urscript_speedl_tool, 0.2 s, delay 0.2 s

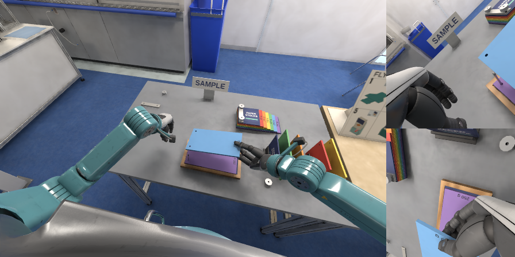R 158 494 300, -70 4 71, 4 100 -1, 1, tips 16 37 123, 21 52 123, 5 52 125. L -103 526 373, 0 100 0, -22 0 -98, 29, tips 15 -25 125, 21 -69 125, 4 -69 126. Base. Camera 636, 0 79 61, 100 0 0

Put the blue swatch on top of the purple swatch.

speedl(in_tool([-0.001, 0.005, 0.004, 0.00, 0.00, 0.00]), a=5) # right
rq_move(255) # right
set_thumb([0.000, 0.000, 0.000]) # right
set_index([0.000, 0.000, 0.000]) # right
set_middle([0.000, 0.000, 0.000]) # right
speedl(in_tool([0.000, 0.000, 0.000, 0.00, 0.00, 0.00]), a=5) # left
rq_move(177) # left
set_thumb([0.000, 0.000, 0.000]) # left
set_index([0.000, 0.000, 0.000]) # left
set_middle([0.000, 0.000, 0.000]) # left
set_base([0.000, 0.000, 0.00])
